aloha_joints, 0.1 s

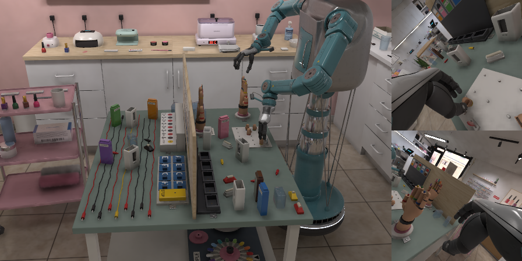R joints 50 75 -90 129 -24 -25 101, 385 -196 207, 28 36 -89, 84 36 41, 58, tips 15 10 124, 21 83 125, 4 83 125. L joints 44 46 -85 104 24 -98 140, 365 311 54, -1 0 -100, -29 -96 0, 24, tips 15 -27 124, 22 -66 126, 3 -66 125. Torso joints 417. Base. Camera 764 1960 921, -5 -89 -45, -100 5 0
[0.767, 0.796, -1.486, 1.813, 0.417, -1.718, 2.442, 0.25, 0.015, -0.027, 0.124, 0.022, -0.066, 0.126, 0.003, -0.066, 0.125, 0.865, 1.313, -1.576, 2.256, -0.411, -0.440, 1.766, 0.61, 0.015, 0.010, 0.124, 0.021, 0.083, 0.125, 0.004, 0.083, 0.125, 0.417, 0.000, 0.000, 0.000]

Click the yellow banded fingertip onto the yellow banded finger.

[0.754, 0.771, -1.488, 1.767, 0.398, -1.695, 2.451, 0.25, 0.015, -0.027, 0.124, 0.022, -0.066, 0.126, 0.003, -0.066, 0.125, 0.865, 1.313, -1.576, 2.256, -0.411, -0.440, 1.766, 0.61, 0.015, 0.010, 0.124, 0.021, 0.083, 0.125, 0.004, 0.083, 0.125, 0.417, 0.000, 0.000, 0.000]
